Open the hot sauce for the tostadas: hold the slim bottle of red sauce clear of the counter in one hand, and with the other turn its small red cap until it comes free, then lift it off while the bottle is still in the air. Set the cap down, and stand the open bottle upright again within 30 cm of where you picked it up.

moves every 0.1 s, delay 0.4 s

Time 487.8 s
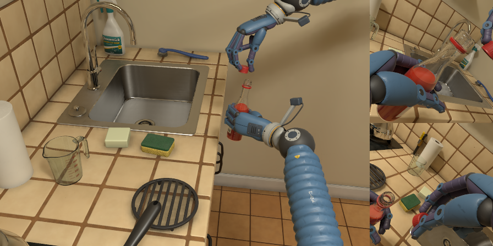C535 R542616488483597481402481490024t515522645i524560642m506561642r490536557e691552535 L543643475498523597600507501008t507468646i522441638m506448640r490436638e575655303

R475542498505499497500t500512500 L463498489506480498500e511513527
R476542499505499497500t500513500 L463499490505480498500e509507529
R478542498505499497500t500514500i499492497 L464502491504480499500e508503531
R480544498504499497500t501514500 L465509491503481499500e503494528
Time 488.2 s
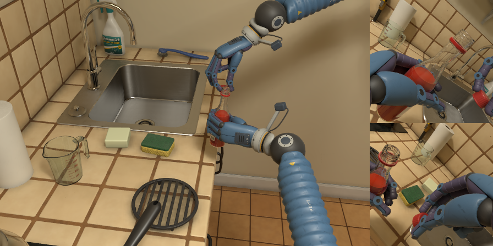C535 R529634488490599489401489488024t515522645i524560642m506561642r490536557e672549528 L526644471474511596596501526008t507468646i522441638m506448640r490436638e582667309

R484545498504500497500m500493497 L474519493502484499500e496485519
R488544498503500498500t501509500i499495498m501495498 L483526495501489499500e492481512
R493538497502499499500t501510500i499494498 L492523497500494499500e495488508
R498530499t501509500i499495498 L498514498e501498507
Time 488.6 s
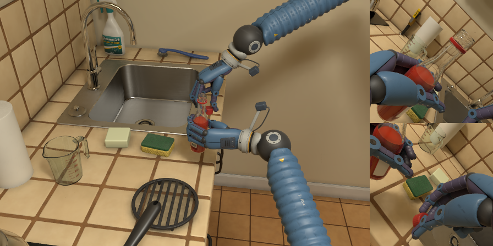C535 R519653489496600495401496485023t515523645i524560642m505562642r490536557e654552521 L508645466448505585585496552008t507468646i522441638m506448640r490436638e586671319

R501519498 L502506499e503502507
R502511498
R501505498i499495499
R501503499
